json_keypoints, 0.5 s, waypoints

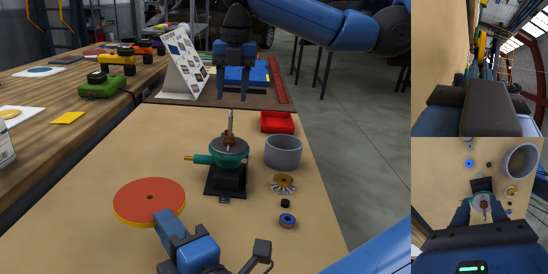R 530 -115 203, 1 0 -100, -97 -25 -1, 46. L 523 230 95, 80 -59 0, 0 0 100, 10. Base. Camera 336 523 416, 34 -83 -44, -92 -39 1
{"right": {"points": [529.4, -114.8, 322.7, 562.1, -106.8, 202.9, 498.6, -123.1, 202.4]}, "left": {"points": [426.4, 301.2, 94.8, 522.9, 230.0, 110.3, 523.0, 229.9, 80.0]}, "base": [0.0, 0.0, 0.000]}

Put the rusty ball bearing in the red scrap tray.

{"right": {"points": [511.2, -55.8, 283.8, 543.1, -47.8, 163.8, 479.4, -63.4, 163.8]}, "left": {"points": [426.3, 301.3, 94.8, 522.8, 230.1, 105.4, 522.9, 230.0, 85.4]}}
